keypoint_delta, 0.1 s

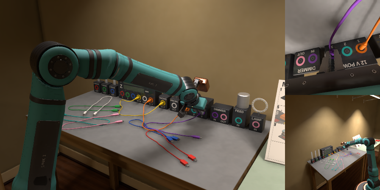R 260 515 1172, 42 71 56, -80 -1 60, 10. Camera 561, -1 34 94, 100 3 0

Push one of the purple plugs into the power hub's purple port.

R505501508494499507510499495
